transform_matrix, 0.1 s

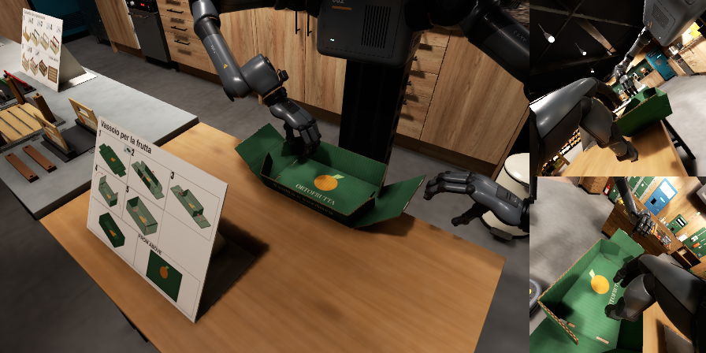R 441 -2 112, 1 8 -100, 9 99 8, 47, tips 17 15 124, 26 78 125, 6 79 125, -16 81 121. L 474 358 121, 0 -73 -68, 0 68 -73, 79, tips 17 15 120, 27 -80 125, 6 -80 124, -16 -80 121. Base. Camera 1073 359 642, -59 -47 -66, -57 82 -7
right matrix: -0.995 0.095 0.008 0.441 0.095 0.992 0.084 -0.002 0.000 0.084 -0.996 0.112; gripper: 0.047; thumb: 0.017 0.015 0.124; index: 0.026 0.078 0.125; middle: 0.006 0.079 0.125; ring: -0.016 0.081 0.121
left matrix: -1.000 0.004 0.003 0.474 0.001 0.684 -0.729 0.358 -0.005 -0.729 -0.684 0.121; gripper: 0.079; thumb: 0.017 0.015 0.120; index: 0.027 -0.080 0.125; middle: 0.006 -0.080 0.124; ring: -0.016 -0.080 0.121
base: 0.000 0.000 0.000

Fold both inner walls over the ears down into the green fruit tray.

right matrix: -0.994 0.104 0.014 0.438 0.105 0.980 0.169 -0.053 0.004 0.169 -0.986 0.129; gripper: 0.045; thumb: 0.017 0.020 0.123; index: 0.026 0.073 0.124; middle: 0.006 0.077 0.124; ring: -0.015 0.077 0.121
left matrix: -1.000 0.003 0.000 0.478 0.002 0.767 -0.641 0.375 -0.002 -0.641 -0.767 0.081; gripper: 0.075; thumb: 0.017 0.013 0.122; index: 0.027 -0.077 0.125; middle: 0.006 -0.078 0.124; ring: -0.016 -0.077 0.121
